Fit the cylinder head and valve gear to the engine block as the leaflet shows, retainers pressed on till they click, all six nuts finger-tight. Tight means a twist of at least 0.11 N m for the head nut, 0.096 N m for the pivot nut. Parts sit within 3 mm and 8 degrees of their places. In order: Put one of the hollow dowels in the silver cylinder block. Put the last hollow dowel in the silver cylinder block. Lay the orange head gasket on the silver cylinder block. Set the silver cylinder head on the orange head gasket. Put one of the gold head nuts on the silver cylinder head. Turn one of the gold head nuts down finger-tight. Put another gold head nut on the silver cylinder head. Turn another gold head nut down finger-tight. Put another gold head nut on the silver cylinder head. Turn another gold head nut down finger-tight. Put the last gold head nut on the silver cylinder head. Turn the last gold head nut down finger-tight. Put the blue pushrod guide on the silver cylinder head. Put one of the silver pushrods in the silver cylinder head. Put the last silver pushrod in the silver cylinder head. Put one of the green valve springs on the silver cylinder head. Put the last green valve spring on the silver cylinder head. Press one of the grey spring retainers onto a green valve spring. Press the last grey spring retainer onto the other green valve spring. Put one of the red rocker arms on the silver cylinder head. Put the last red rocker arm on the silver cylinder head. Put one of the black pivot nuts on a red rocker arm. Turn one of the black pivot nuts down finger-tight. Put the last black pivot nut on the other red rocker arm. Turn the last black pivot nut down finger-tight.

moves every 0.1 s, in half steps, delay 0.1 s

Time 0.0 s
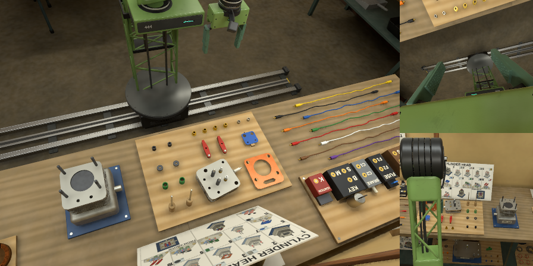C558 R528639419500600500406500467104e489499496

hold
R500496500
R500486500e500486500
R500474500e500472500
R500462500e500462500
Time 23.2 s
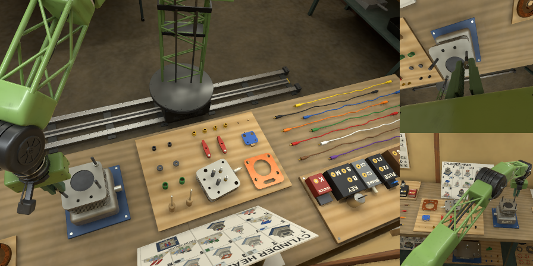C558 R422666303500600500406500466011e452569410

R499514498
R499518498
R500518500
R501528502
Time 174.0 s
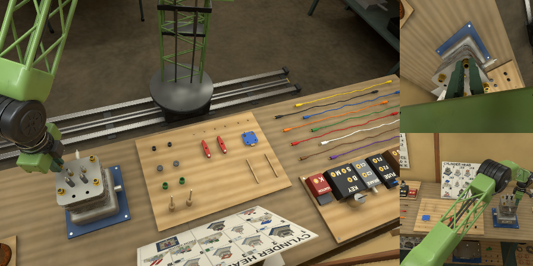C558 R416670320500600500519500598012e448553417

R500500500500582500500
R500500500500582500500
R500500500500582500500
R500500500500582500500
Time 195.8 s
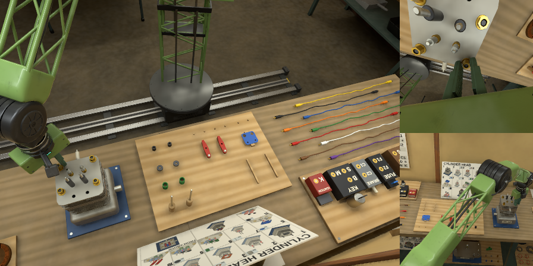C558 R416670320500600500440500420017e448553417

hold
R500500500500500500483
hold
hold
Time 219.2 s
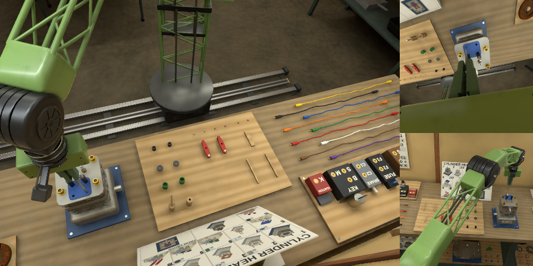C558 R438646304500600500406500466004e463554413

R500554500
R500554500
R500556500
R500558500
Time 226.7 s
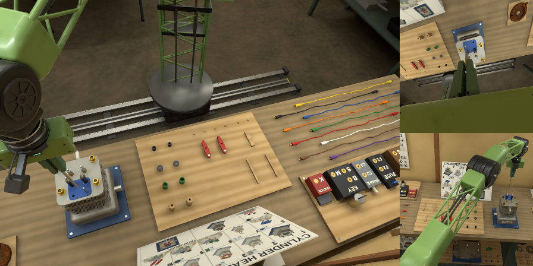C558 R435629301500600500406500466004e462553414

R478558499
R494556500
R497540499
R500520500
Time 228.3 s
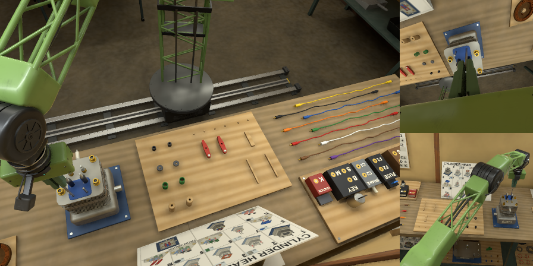C558 R430651301500600500406500466004e458563410

R500556500
R500556500
R500554500
R500546500
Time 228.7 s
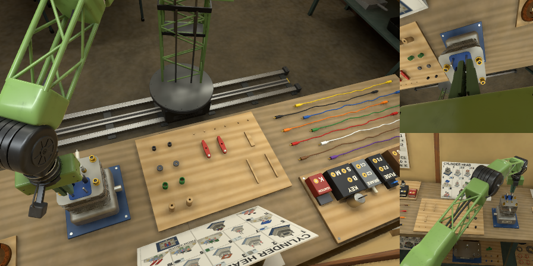C558 R430664301500600500406500466004e457568409

R500532500
R500520500
R500510500
R500504500
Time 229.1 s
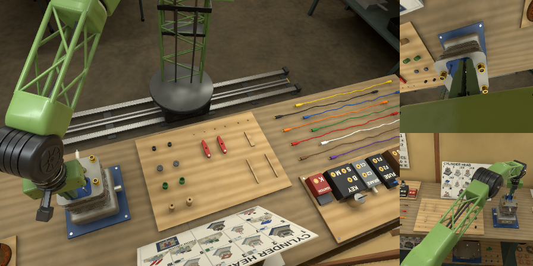C558 R430670301500600500406500466004e457572408

hold
hold
R500500500500500500514
R500498500500500500507
hold
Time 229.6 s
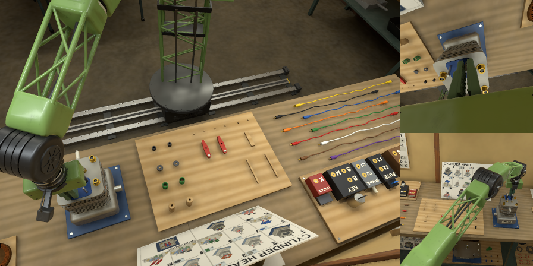C558 R430670301500600500406500466014e457572408

hold
hold
hold
hold
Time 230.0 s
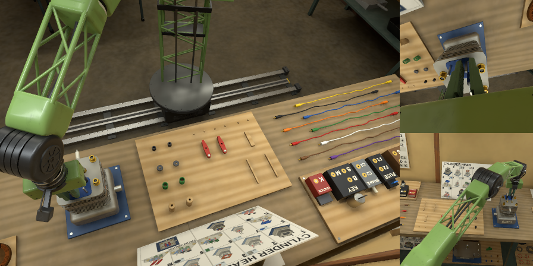C558 R430670301500600500406500466013e457572408

R500484500
R500464500
R500434500
R501416502
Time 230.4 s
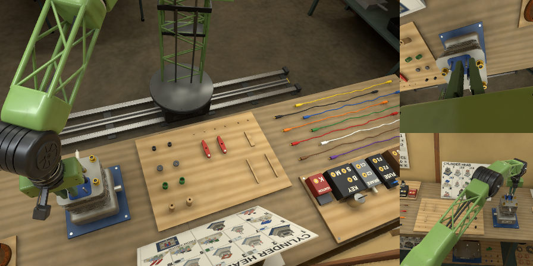C558 R430665301500600500406500466013e457570408

R510414505500504500500
R527432510500508500519
R553462520500518500500
R576492532502526499500
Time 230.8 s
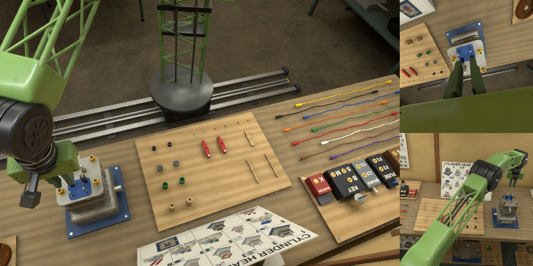C558 R434649302500600499404500471021e459559411

R588520536502530499500
R590544535500530500500
R585560535500528500500
R582564532500528500500
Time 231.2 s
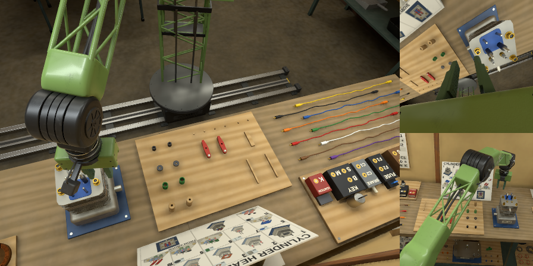C558 R453654310500600500400500493032e470547415

R580570530500526500500
R578570531502526499500
R578568533502526499500
R578572531500526500500
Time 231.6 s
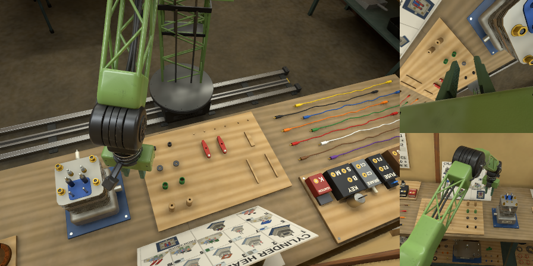C558 R473672318500600500401500516032e482545414

R578570533500526500500
R578570531500526500500
R580572530500526500500
R578572531500526500500
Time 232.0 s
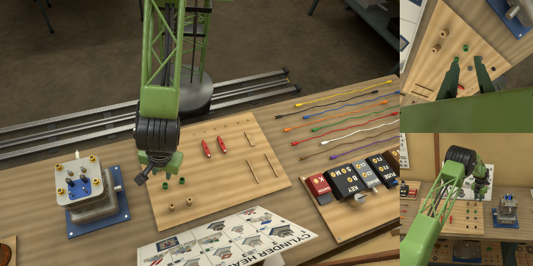C558 R488685324500600500406500533032e490547412

R566572526499522498500
R549574520499518498500
R527564512
R512542504500504500500
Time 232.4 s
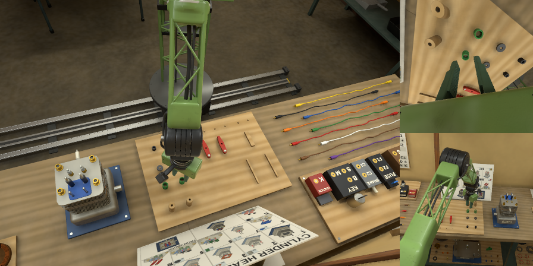C558 R501703329500600500412500547032e500555409

R503518501
hold
hold
hold
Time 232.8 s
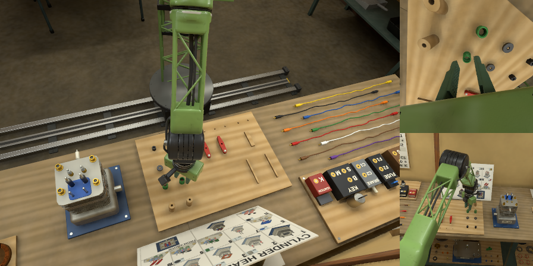C558 R501705329500600500412500548032e500557408

hold
R498516501
R498530501
R497538499
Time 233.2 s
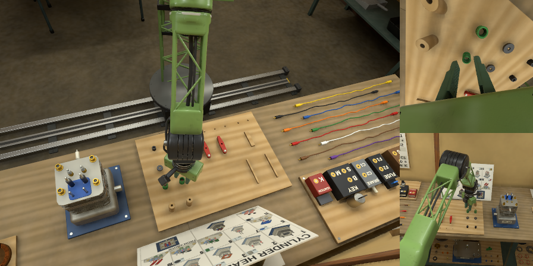C558 R501709329500600500412500548032e500560407

R500532500
R500520500
R500508500
hold
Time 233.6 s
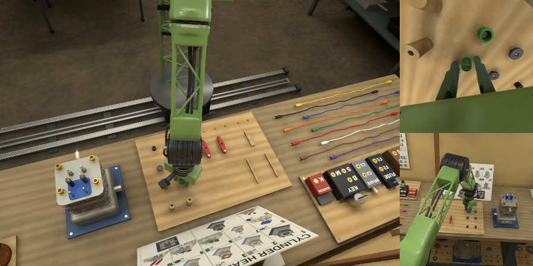C558 R501713329500600500412500548032e500563406

R500498500500500500468
R500500500
hold
hold
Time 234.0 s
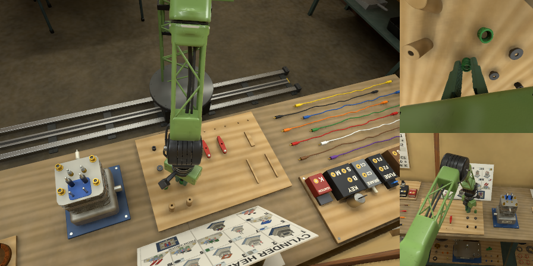C558 R501713329500600500412500548019e500563406

hold
hold
R497484499
R491466499
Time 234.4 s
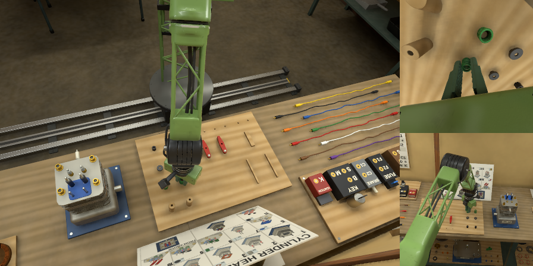C558 R501713329500600500412500548018e500563406

R467444496
R442432492
R427424489
R422424488
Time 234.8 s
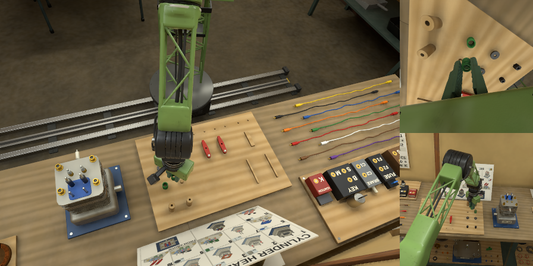C558 R492700328500600500412500548018e495556409

R420424487
R418426487
R420424487
R418424487
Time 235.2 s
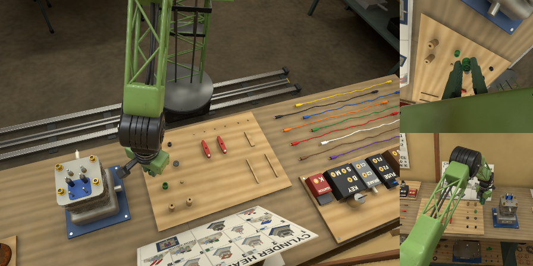C558 R472681325500600500412500548018e481545414

R418424487
R415426486
R415430486
R413434487
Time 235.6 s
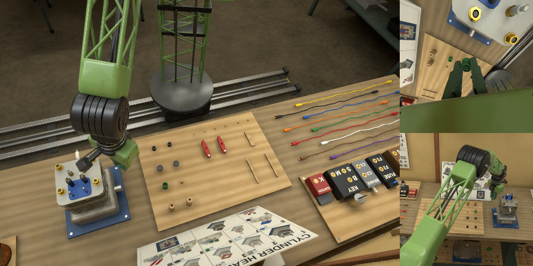C558 R456667322500600500412500548018e473541417

R413438487
R415448486
R431474489
R451500493
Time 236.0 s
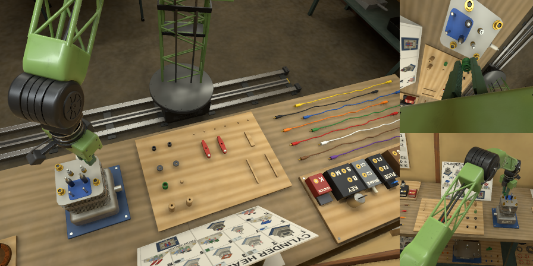C558 R436655319500600500412500548018e461540420

R473520494
R491528497
R500520500
hold
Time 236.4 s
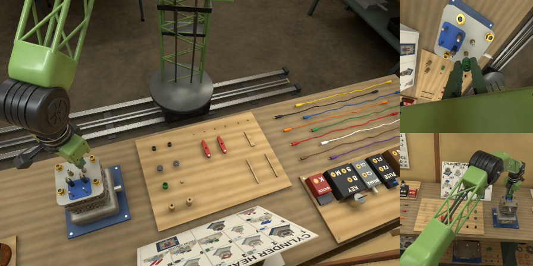C558 R433659319500600500412500548018e459544419

hold
hold
R499508498
R499514498
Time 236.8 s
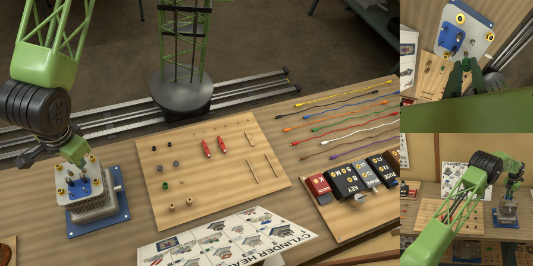C558 R433659319500600500412500548018e459544419

R502518499
R502520499
R500530500
R500540500
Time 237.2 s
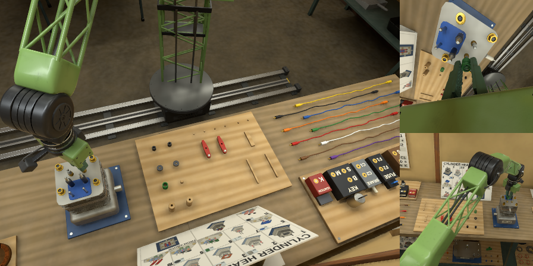C558 R433663318500600500412500548018e458546418

R500534500
R500520500
R500508500
R500504500
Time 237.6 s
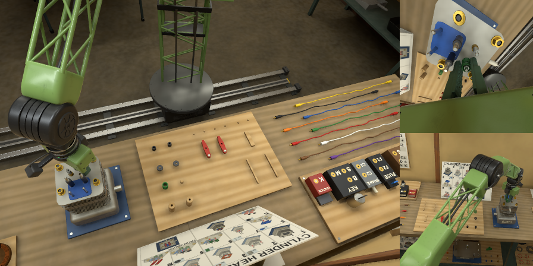C558 R433669318500600500412500548018e458549416

hold
hold
R500500500500500500514
R500498500500500500509
hold
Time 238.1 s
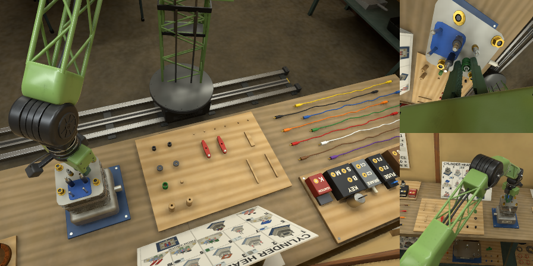C558 R433669318500600500412500548023e458549416

hold
hold
R500486500
R500470500
R500442500
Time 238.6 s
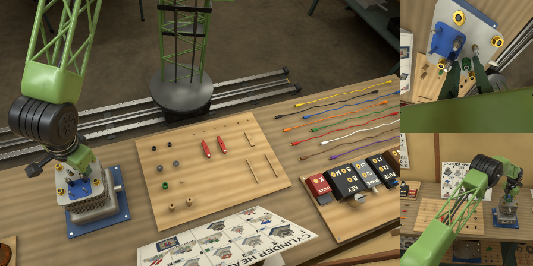C558 R433668318500600500412500548028e458549416

R503424501
R509426503
R522442503500500500505
R546476504
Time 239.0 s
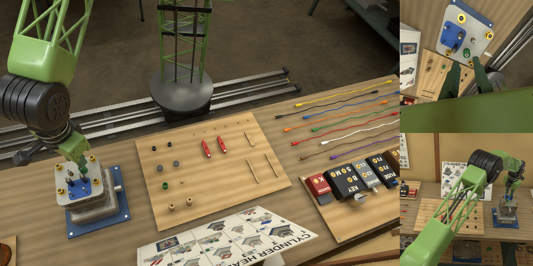C558 R434652319500600500412500548028e461539421

R568506507
R578534508
R582554506
R578566508
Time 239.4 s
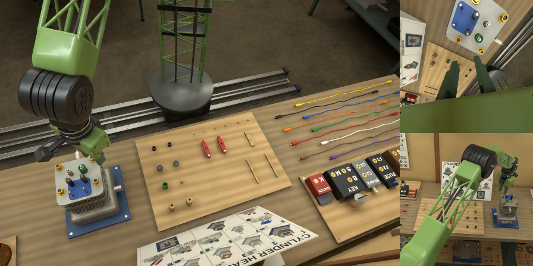C558 R447654320500600500412500548033e467537421

R573572509
R566578508
R561582505
R559584506
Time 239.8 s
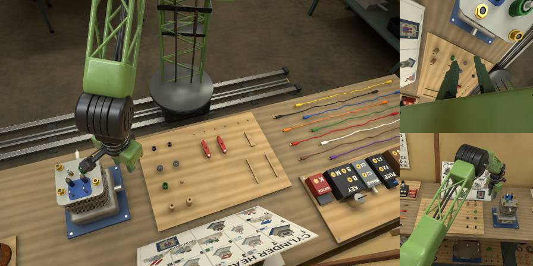C558 R463669322500600500412500548033e476541417

R558584508
R557586506
R556586504
R554580505
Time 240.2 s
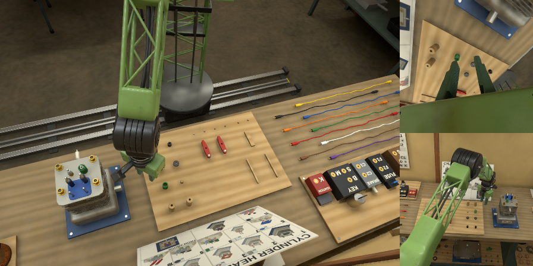C558 R476688323500600500412500548033e483550411

R547572508
R535554503
R522534501
R511514501
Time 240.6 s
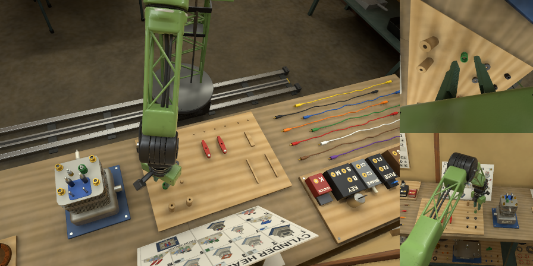C558 R486704324500600500412500548033e490560407

hold
R500500500
hold
hold
hold
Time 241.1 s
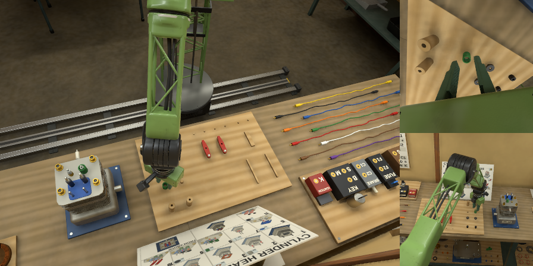C558 R487705324500600500412500548033e490561407

R500516500
R498530501
R498538501
R500532500
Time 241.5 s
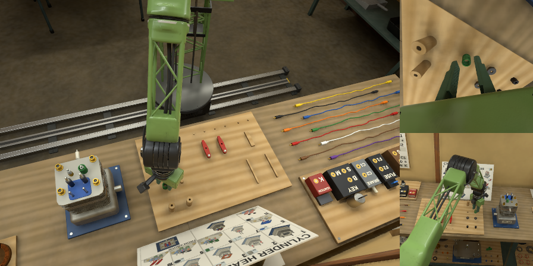C558 R487710324500600500412500548033e490563406

R500518500
R500508500
hold
R500500500500500500468
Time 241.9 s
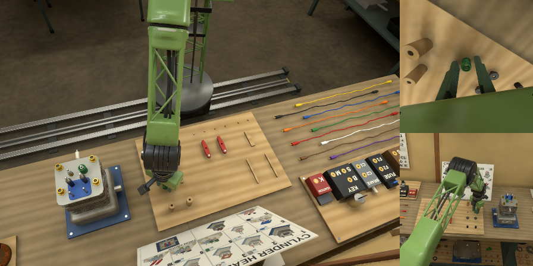C558 R487713324500600500412500548033e490567404

hold
hold
hold
hold
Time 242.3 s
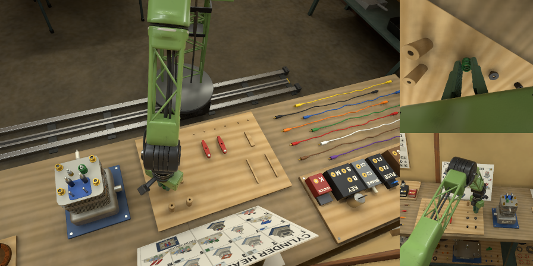C558 R487713324500600500412500548019e490567404

hold
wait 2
R500484500
R496466499
R476440497
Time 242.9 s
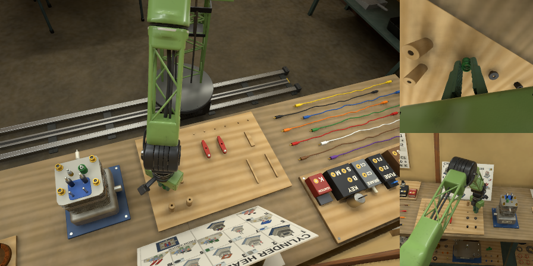C558 R487712324500600500412500548018e490566405

R456422494
R442410492
R438408491
R438408491
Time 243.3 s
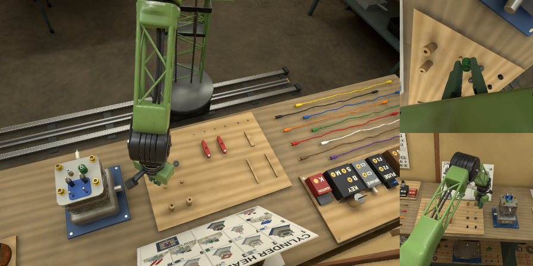C558 R477694323500600500412500548018e483553410

R436408492
R436408492
R434410491
R432414491
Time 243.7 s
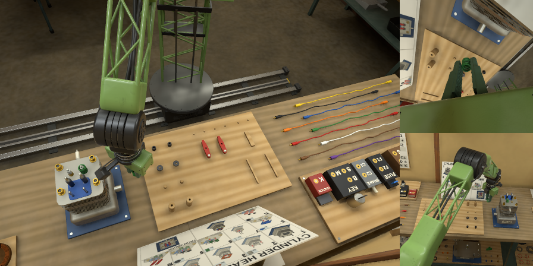C558 R465676321500600500412500548018e477545415

R425420489
R416430488
R409440486
R403460486
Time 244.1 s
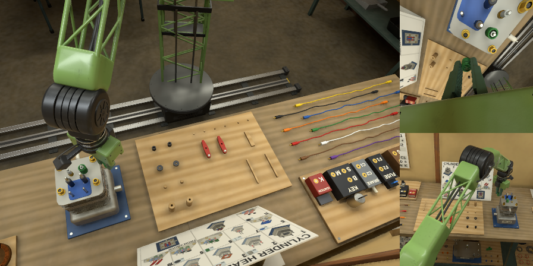C558 R446657319500600500412500548018e465540419

R403480488
R420504489
R447518492
R475528496
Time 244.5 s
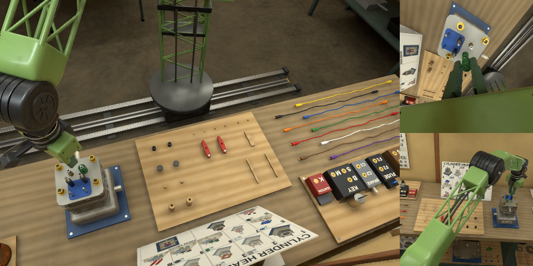C558 R428653316500600500412500548018e456545419

R491532499
R500522500
R500506500
R500498500
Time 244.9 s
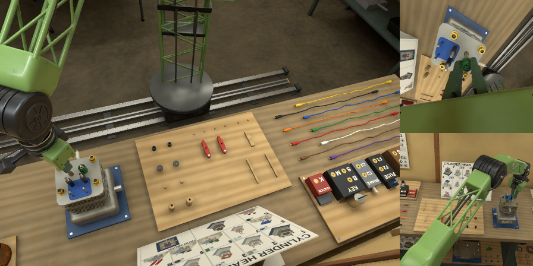C558 R425659316500600500412500548018e454549417

hold
hold
hold
R500506500
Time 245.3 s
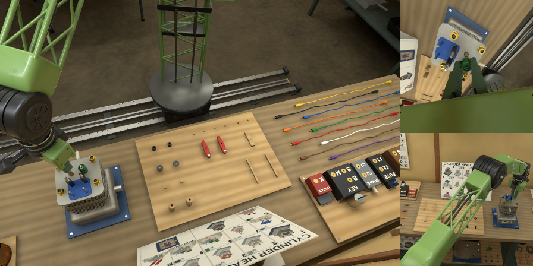C558 R425659316500600500412500548018e454549417

R500514500
R500518500
R500520500
R500530500
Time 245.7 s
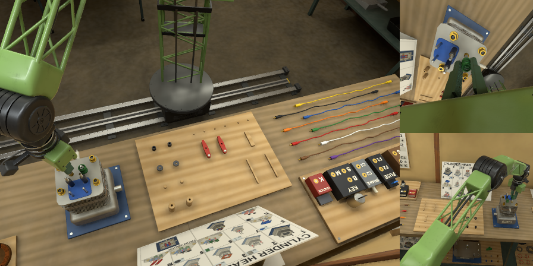C558 R425662316500600500412500548018e454550417

R500540500
R500536500
R500522500
R500508500
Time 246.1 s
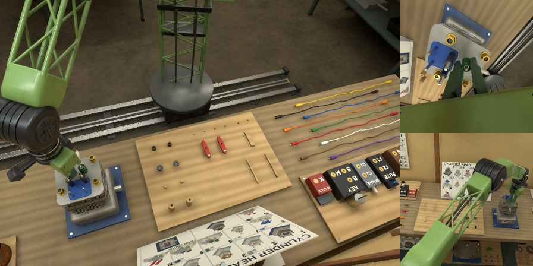C558 R425669316500600500412500548018e453554415

hold
hold
R500500500500500500515
R500498500500500500509
hold
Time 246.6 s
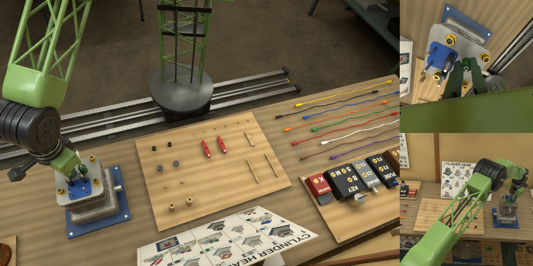C558 R425669316500600500412500548027e453554415

hold
hold
R500484500
R500466500
R500438500
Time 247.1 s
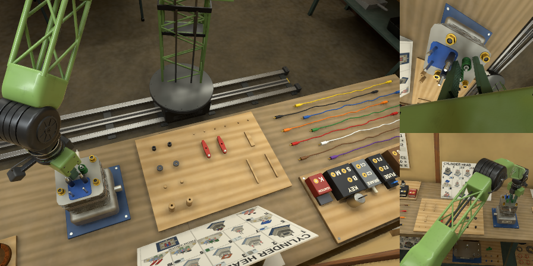C558 R425668316500600500412500548028e453553416

R503422501
R515426506
R532446513500500500507
R556478523
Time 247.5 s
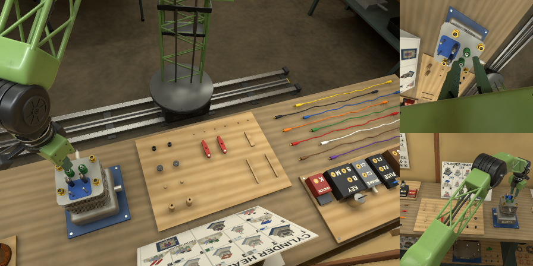C558 R426653316500600499412500548028e455545419

R578504533
R589528538
R589544538
R584558535
